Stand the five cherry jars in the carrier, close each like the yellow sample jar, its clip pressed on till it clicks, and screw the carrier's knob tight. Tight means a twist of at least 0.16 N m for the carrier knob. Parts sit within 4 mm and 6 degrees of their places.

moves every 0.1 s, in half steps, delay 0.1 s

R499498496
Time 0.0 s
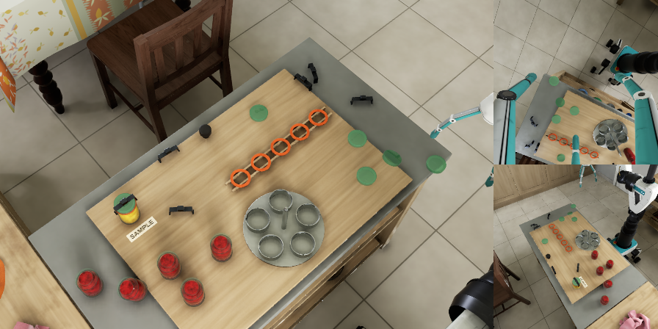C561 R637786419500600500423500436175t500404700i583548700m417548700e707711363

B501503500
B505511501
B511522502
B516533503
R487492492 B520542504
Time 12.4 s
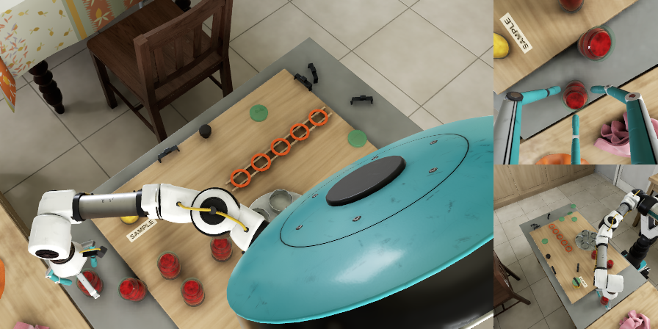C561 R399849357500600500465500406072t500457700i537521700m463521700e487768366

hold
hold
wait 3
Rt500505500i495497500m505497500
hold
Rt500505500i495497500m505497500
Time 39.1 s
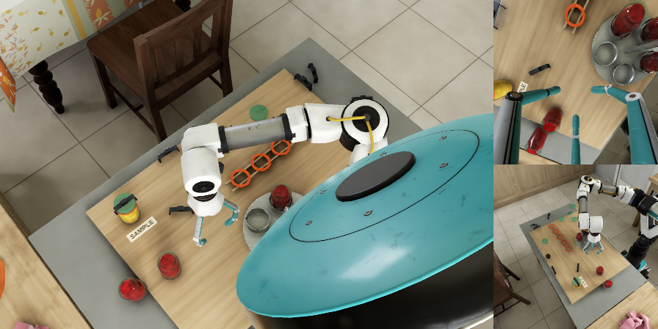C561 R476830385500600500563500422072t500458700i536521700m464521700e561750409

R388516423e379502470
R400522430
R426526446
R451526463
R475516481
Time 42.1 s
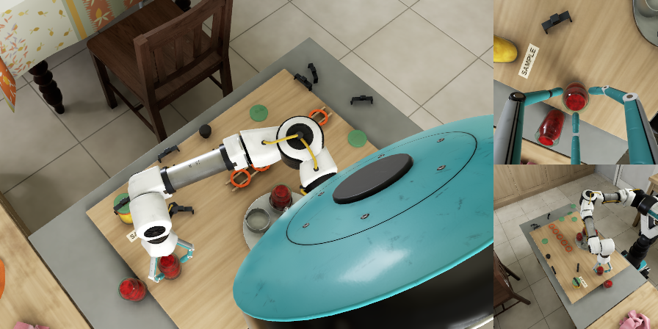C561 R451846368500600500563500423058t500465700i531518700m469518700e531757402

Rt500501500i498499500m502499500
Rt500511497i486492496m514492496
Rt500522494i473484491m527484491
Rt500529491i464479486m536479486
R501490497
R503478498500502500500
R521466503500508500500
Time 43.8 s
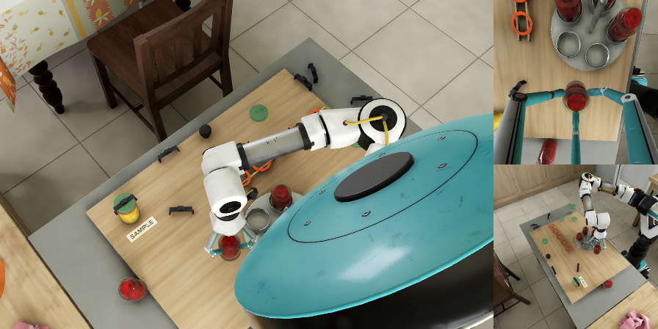C561 R494834378499600500522501402051t500469698i528517699m472516699e573751409

R628498525499538498500e648528476
R605506521499532498500
R577510514501524497500t500526493i465477486m536480486
R545510506501514497500
R520504501
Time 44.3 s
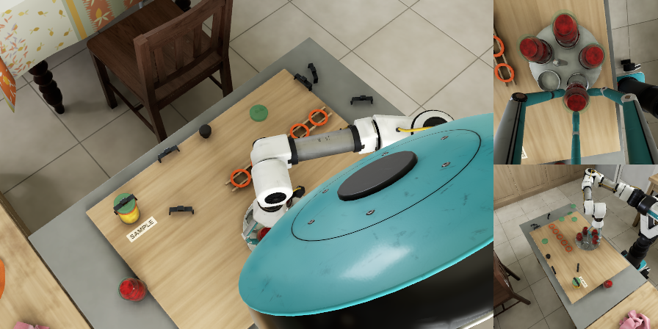C561 R516836382500600500498500400051t500469699i528517699m472517699e600756405

hold
hold
R501496497
hold
hold
Ri465479486
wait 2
R501506497
R502518499
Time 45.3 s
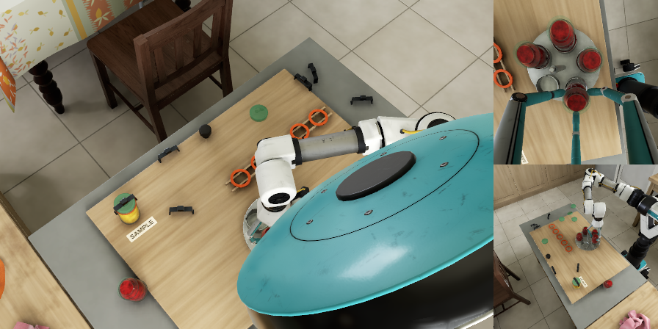C561 R518836383500600500497500400051t500469699i528517699m473517699e603757404

R502530499
R502536499
R501536497
R501530497
R499518498
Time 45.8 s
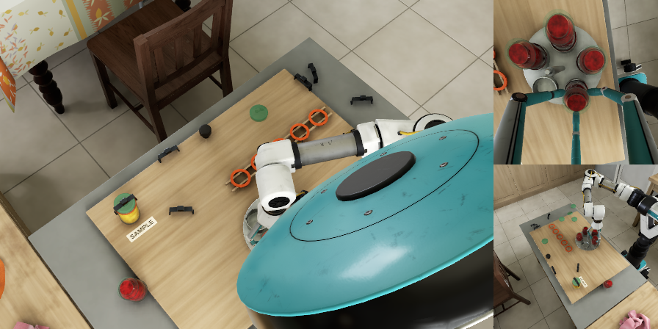C561 R518843383501600500497500400051t500469699i528517699m473517699e603759405

R501508497
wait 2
Rt500519495i473484491m528485491
R499496498t500507499i491494498m510495498
R499494498t500499500i501500500m499500500
R499490498t500499500i501501500m499501500
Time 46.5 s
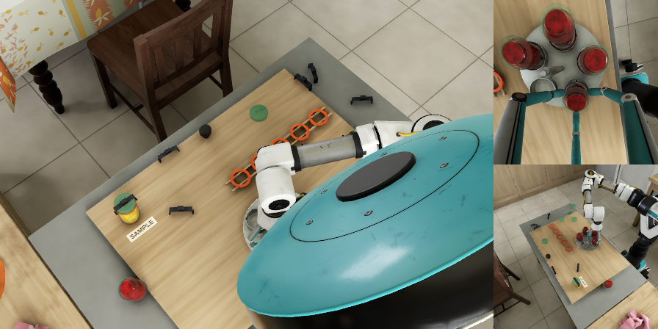C561 R518845383500600500497500400052t500469699i529517699m472517699e603760405

R501478497t500498500i501501500m499501500
R497466495t500498500i501501500m499501500
R477450487502502499500t500495500i504502500m495502500e481474503
R449444478503502498500t500492500i506503500m493503500e443460512
R417448466504500495500e397446519
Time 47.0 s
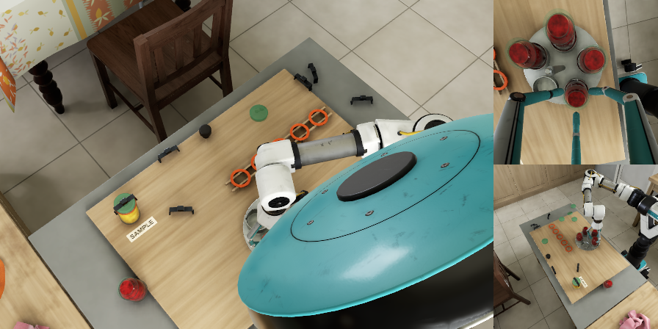C561 R517841383500600500496500400060t500464699i532519699m469519700e602759405

R392460457506500494500
R376470451506500494500t500499501m499500500
R368478446506500494500
R366484448506500494500e334464489
R365486446506500494500
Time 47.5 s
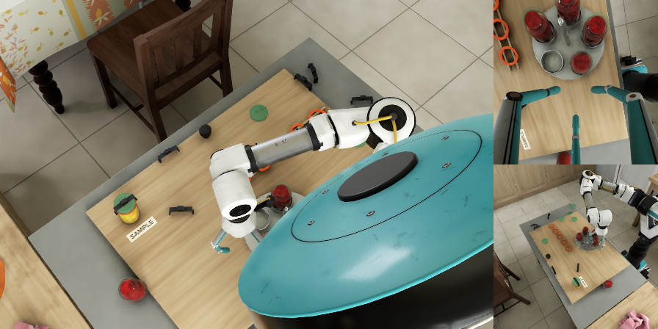C561 R496833376505600504496504400072t500458700i537521699m463521699e573748408

R366488448507500496500
R368490446507500496500
R368494446507500496500
R368498446507500496500
R365500446507500496500
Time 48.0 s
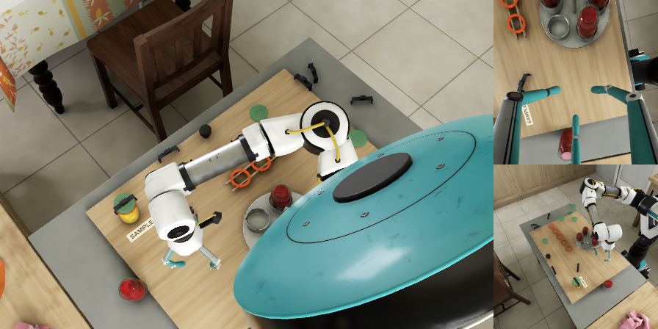C561 R469831366510599508496508400072t500458700i537522699m463521699e538743401

R365502446508500494500
R365506446508500494500
R369510448508498494500
R376518451507498496500
R390524454505500497500
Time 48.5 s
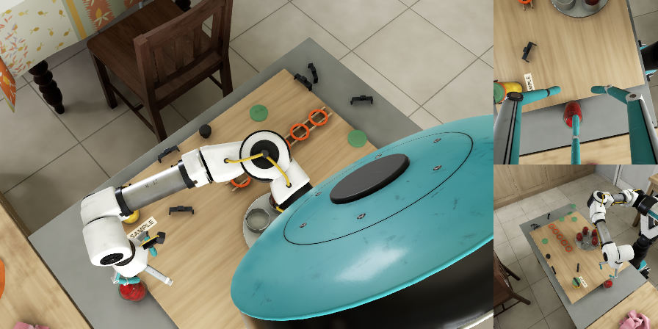C561 R441832356515598513497513401072t500458700i537522699m463521699e509745385

R416526465504500499500
R443522476504500499500
R469514487
hold
R498502497
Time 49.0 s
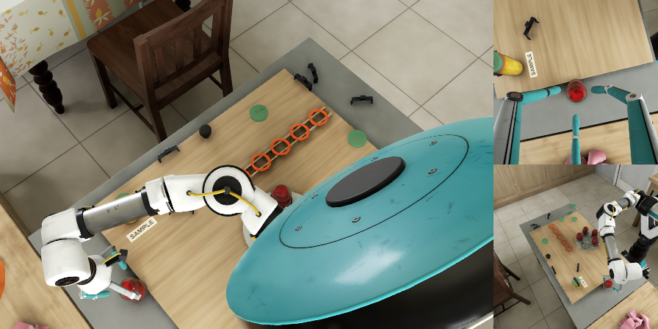C561 R424836350518597515498516401072t500458700i537522699m463521699e494752371

hold
hold
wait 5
R502500499
hold
hold
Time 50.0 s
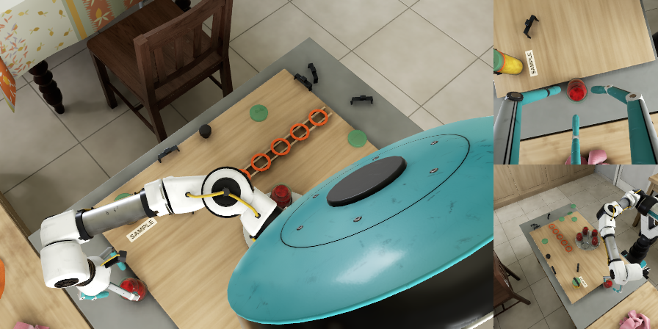C561 R424837350517597516498516401072t500458700i537522699m463521699e494752371

R501498497
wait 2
R503510498
R504522499
R508540502500502500500
R509550503502502499500
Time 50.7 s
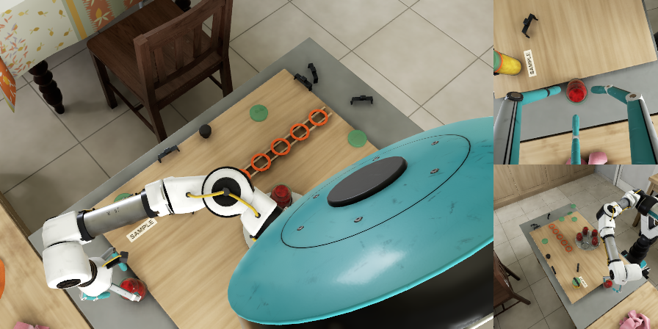C561 R425839350517597516498516401072t500458700i537522699m463521699e494753371

R511548502
R508540502
R507526500
R503512501500502500500
hold
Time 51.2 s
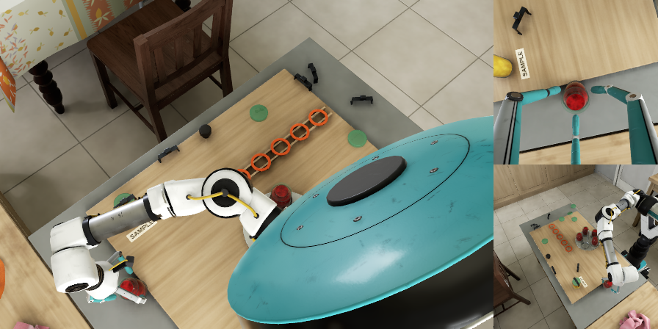C561 R426848351518597516497517401072t500458700i537522699m463521699e494757373

hold
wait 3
Rt500505500i496497500m504498500
hold
Rt500506500i496497500m504497500
Rt500506500i496498500m504497500
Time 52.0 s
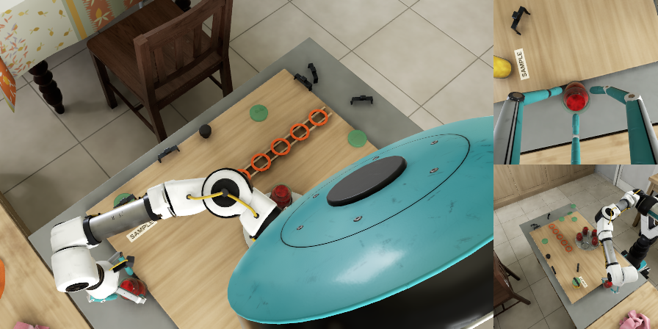C561 R426848351518597516496517401065t500462700i534519700m466520700e494757373

Rt500506500i496498500m504497500
Rt500506500i496498500m505498500
Rt500500499i499500500m505498500
Rt500507498i492495498m508496498
Rt500518495i478487494m520488494
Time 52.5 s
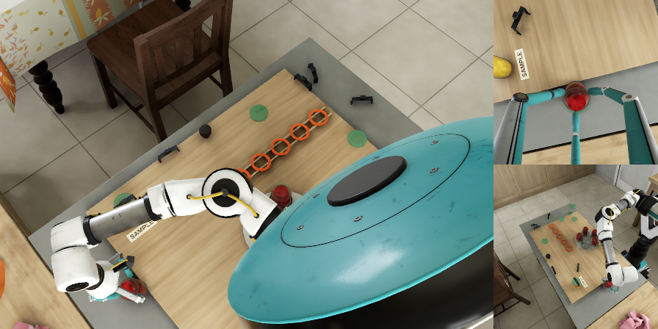C561 R426848351518597516496517401055t500468700i530518700m470517700e494757373

Rt500528492i466480488m532481488
R501492497t500528492i464479487m535480487e499490496
R501478497t500527492e499486496
R513462506500496500500
R537446519499488503500i465478486
